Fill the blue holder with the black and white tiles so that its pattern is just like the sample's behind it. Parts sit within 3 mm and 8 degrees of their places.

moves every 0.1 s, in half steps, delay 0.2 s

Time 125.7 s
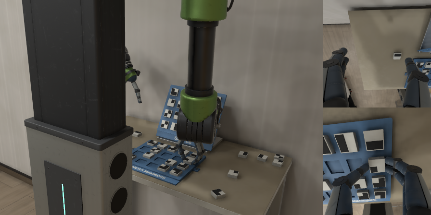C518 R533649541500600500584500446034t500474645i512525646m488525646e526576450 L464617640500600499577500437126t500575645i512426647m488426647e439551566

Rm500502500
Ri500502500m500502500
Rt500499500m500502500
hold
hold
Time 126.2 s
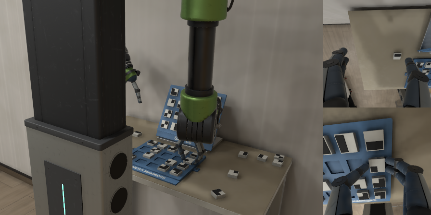C518 R533649541500600500584500446037t500473645i512527646m488527646e526576450 L464617640500600499577500437126t500575645i512426647m488426647e439551566

R499492498t500498500
R501478497
R499450498t500499500
R501426497i500499500
R499410498
R500410496
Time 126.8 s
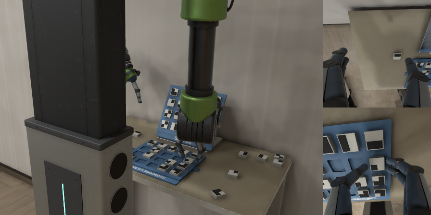C518 R533646541500600500584500446040t500471645i512528646m488528646e526576449 L464617640500600499577500437126t500575645i512426647m488426647e439551566

R500426496
R501448497
R501472497
hold
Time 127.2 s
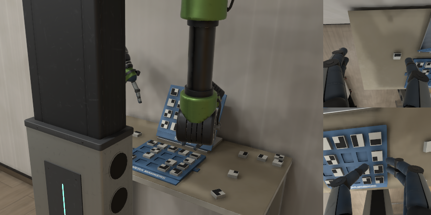C518 R533632541500600500584500446039t500471645i512527646m488528646e526576448 L464617640500600499577500437126t500575645i512426647m488426647e439551566

Ri500501500
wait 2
R499504498 L501502497
R499516498e502518506 L501516497e502514504
R499536498e502536506 L501534497e502532504
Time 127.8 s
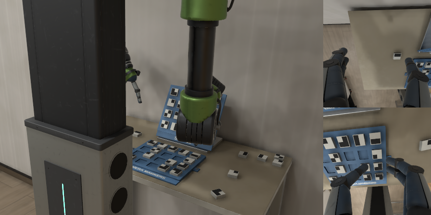C518 R533628541500600500584500446040t500471645i512528646m488528646e526576448 L464617640500600499577500437126t500575645i512426647m488426647e439551566

R501554497e502552504 L498552496e501548502
R501562497e502554504 L499560498e502552504
R501560497e502554504 L499560498e502550504
R501552497e502554504 L501550497e502550504
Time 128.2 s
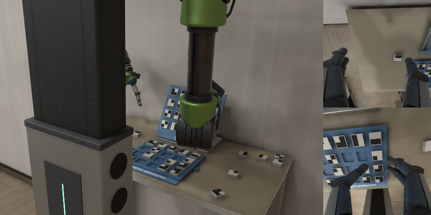C518 R533632541500600500584500446040t500471645i512528646m488528646e526580448 L464621640500600499577500437126t500575645i512426647m488426647e439556566

R501534497e502548504 L501532497e501548502
hold
hold
hold
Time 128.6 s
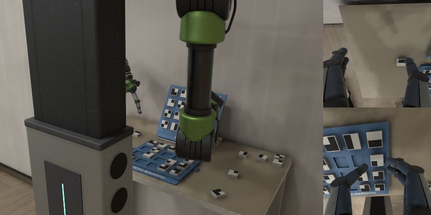C518 R533642541500600500584500446040t500471645i512528646m488528646e526589448 L464631640500600499577500437126t500575645i512426647m488426647e439565566

hold
R499500498
hold
R501500497t500498500i500502500m500502500
R512498497
R527496497500502500500
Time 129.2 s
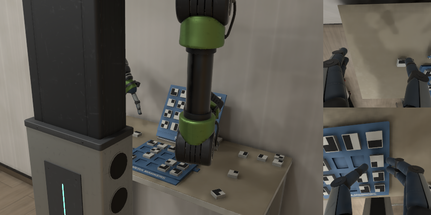C518 R533643541500600500584500446040t500471645i512528646m488528646e526591448 L464632640500600499577500437126t500575645i512426647m488426647e439567566

R556494500500504500500
R583496502500506500500
R616496504500508500500
R640498503500510500500
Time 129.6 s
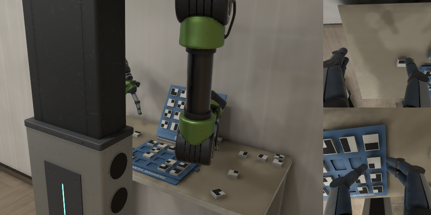C518 R536643541500600500584500446043t500469645i512530646m488530646e526591449 L464632640500600499577500437126t500575645i512426647m488426647e439567566

R655498503
R659498503500506500500
R662498504499504498500
R662498504
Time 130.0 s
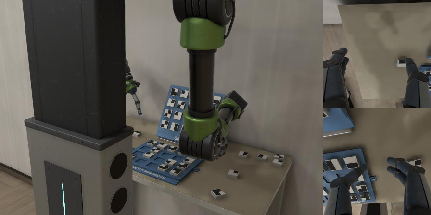C518 R559643542499600500581501441043t500469645i512530646m488530646e531590456 L464632640500600499577500437126t500575645i512426647m488426647e439567566

R662498504
R661498502
R659498503499496498500
R657500502499494498500
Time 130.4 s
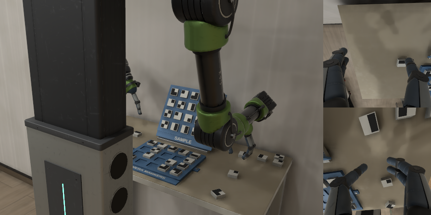C518 R586643543499600500580501440043t500469645i512530646m488530646e544586467 L464632640500600499577500437126t500575645i512426647m488426647e439567566

R642500504501494497500
R620502502502494499500
R587506501
R556506499499496498500
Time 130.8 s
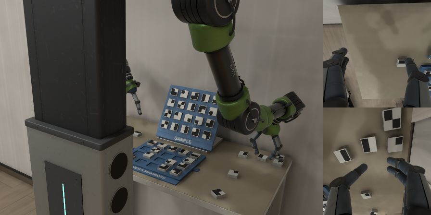C518 R612643544499600499581500442043t500469645i512530646m488530646e562577477 L464632640500600499577500437126t500575645i512426647m488426647e439567566

R528506499499498498500
hold
hold
hold
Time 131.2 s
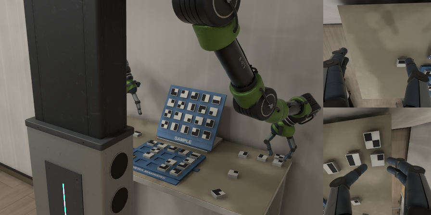C518 R625645544499600499583500444043t500469645i512530646m488530646e573569482 L464632640500600499577500437126t500575645i512426647m488426647e439567566

hold
hold
hold
R497496499
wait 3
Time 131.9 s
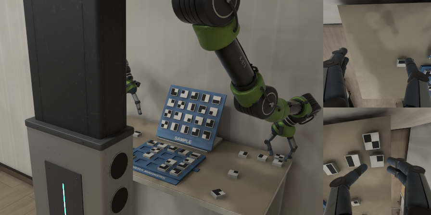C518 R625645545500600499583500444043t500469645i512530646m488530646e573568483 L464632640500600499577500437126t500575645i512426647m488426647e439567566

R498516496
R498530494502500499500
R498540494
R498534496t500503500i500496500m500496500
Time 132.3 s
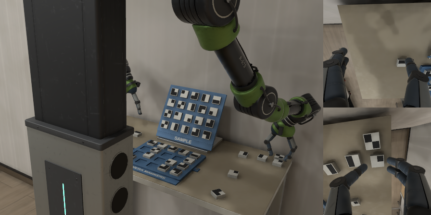C518 R625646545500600499583500444043t500469645i512530646m488530646e573568483 L464632640500600499577500437126t500575645i512426647m488426647e439567566

R499522498t500508500i500493500m500493500
Rt500503500i500498500m500498500
Rt500502500i500498500m500498500
Rt500499500i500496500m500501500
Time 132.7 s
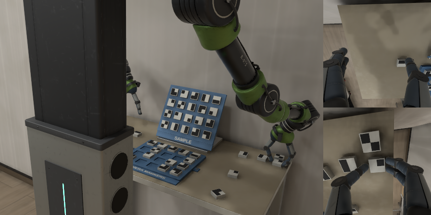C518 R625652544500600500583500444035t500474645i512526646m488526646e575567484 L464632640500600499577500437126t500575645i512426647m488426647e439567566

hold
Ri500496500
Rt500503500i500500499m500498500
Rt500507498i500498499m500495499
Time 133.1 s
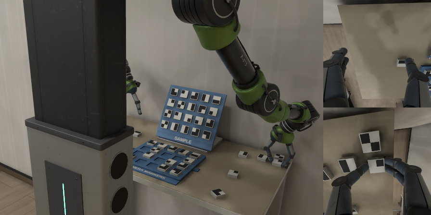C518 R625652544500600500583500444035t500473645i512524646m488526646e575566484 L464632640500600499577500437126t500575645i512426647m488426647e439567566

Rt500510498i500496499m500493499
R498496496t500508498i500494499
R498488496i500493498
R498478496i500492498m500493498
R497464497
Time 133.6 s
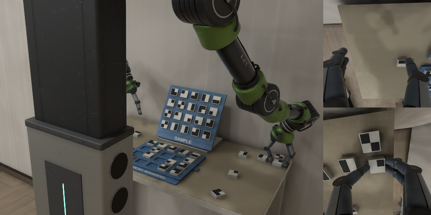C518 R625652544500600500583500444032t500476645i512525646m488525646e575566484 L464632640500600499577500437126t500575645i512426647m488426647e439567566

R495454498500498500500
R486444497502488499500
R473438498505474496500
R451446497513452484500
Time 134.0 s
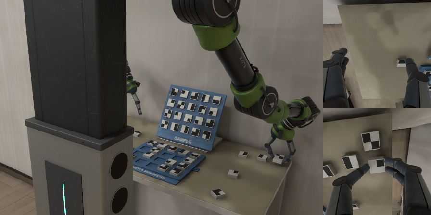C518 R625647544500600500583500444031t500475645i512524646m488524646e573569482 L464632640500600499577500437126t500575645i512426647m488426647e439567566

R431458496522432469500
R414472492530418457500
R406480492531412450500
R404486492526408448500
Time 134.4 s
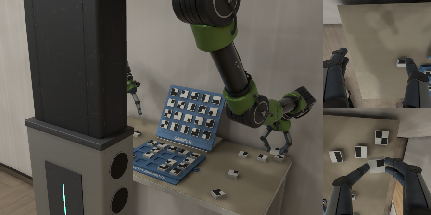C518 R620639545505600505591498459031t500475645i512524646m488524646e565576478 L464632640500600499577500437126t500575645i512426647m488426647e439567566

R400490494519406447500
R401492496508404447500
R398494495500402448500
R399494497493402451500
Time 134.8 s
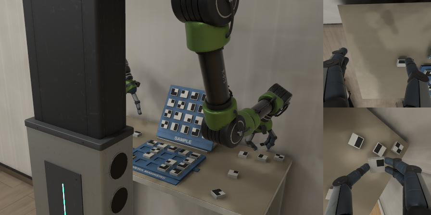C518 R603635544526591532594469512031t500475645i512524646m488524646e546586466 L464632640500600499577500437126t500575645i512426647m488426647e439567566

R396496495487400453500
R396498495481400454500
R396500495477400455500
R399500497475402456500
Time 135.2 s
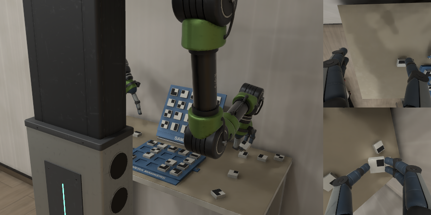C518 R586634544529584547560446559031t500475645i512524646m488524646e533590457 L464632640500600499577500437126t500575645i512426647m488426647e439567566

R400500498475402456500
R402502498472402460500
R402502499469400463500
R404502499468400466500
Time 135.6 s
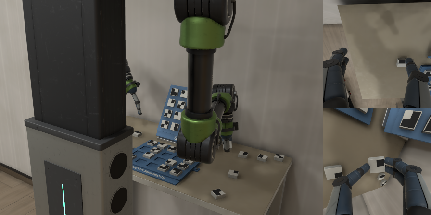C518 R571634544523583550510447584031t500475645i512524646m488524646e527591451 L464632640500600499577500437126t500575645i512426647m488426647e439567566

R404502499469398467500
R406504498468398470500
R407504500469398472500
R409506501468398474500
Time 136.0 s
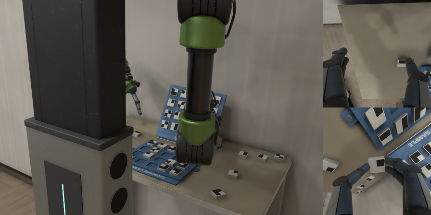C518 R552634544512589545443469576031t500475645i512524646m488524646e525591447 L464632640500600499577500437126t500575645i512426647m488426647e439567566

R409506501467398477500
R411506500464396480500
R411506500464396482500
R411508500466394486500
